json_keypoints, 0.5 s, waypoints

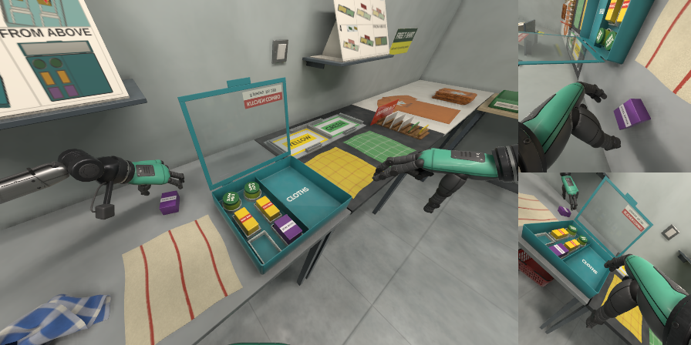R 421 -327 201, 16 20 -97, 63 74 25, 96, tips 15 -12 123, 23 106 124, 6 106 125, -10 40 66, -21 39 60. L 534 306 90, 40 24 -89, -44 90 5, 82, tips 15 2 124, 24 -95 126, 6 -95 125, -10 -40 66, -21 -39 60. Base. Head 0 33. Camera 150 0 491, 76 0 -65, 0 -100 0
{"right": {"points": [401.4, -351.1, 317.4, 384.5, -370.3, 186.6, 457.0, -284.7, 216.1], "thumb": [15.1, -12.3, 123.0], "index": [23.3, 105.5, 124.3], "middle": [6.2, 106.3, 125.3], "ring": [-10.2, 39.9, 66.2], "little": [-21.3, 38.8, 60.0]}, "left": {"points": [486.2, 277.5, 196.6, 511.4, 352.1, 92.7, 556.4, 260.9, 88.0], "thumb": [14.6, 1.7, 124.4], "index": [23.6, -94.8, 125.6], "middle": [6.2, -95.4, 125.3], "ring": [-9.6, -40.3, 66.3], "little": [-21.0, -38.7, 59.6]}, "base": [0.0, 0.0, 0.000], "head": [0.002, 0.575]}

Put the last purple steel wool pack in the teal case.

{"right": {"points": [401.2, -351.6, 318.2, 384.2, -370.4, 187.3, 456.9, -285.1, 217.0], "thumb": [14.9, -12.0, 123.1], "index": [23.1, 105.6, 124.2], "ring": [-10.4, 40.0, 66.1], "little": [-21.0, 38.7, 59.9]}, "left": {"points": [482.8, 274.5, 183.9, 517.7, 354.6, 87.2, 552.3, 259.5, 74.6], "thumb": [14.7, 1.9, 124.5], "index": [23.6, -95.3, 125.6], "middle": [6.1, -95.6, 125.3], "ring": [-9.7, -39.7, 65.6], "little": [-20.7, -38.7, 59.5]}, "base": [0.0, 0.1, 0.000]}
